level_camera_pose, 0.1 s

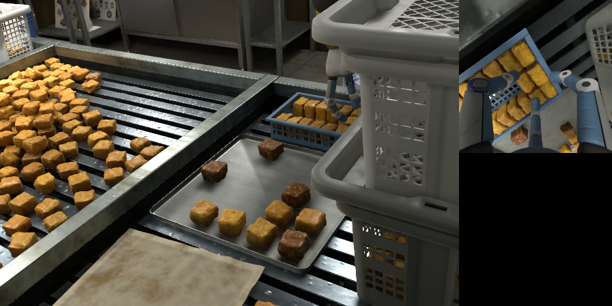R 233 513 1000, 22 96 -16, -12 -14 -98, 57, tips 0 -38 146, 30 17 145, -32 19 146. Base. Camera 590, -5 51 86, 100 10 0
R558628500522596484488486402057t500500500i500500500m500500500 B500500500

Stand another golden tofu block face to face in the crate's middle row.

R554624497526594476476482405058t500501500i502501501m499500500
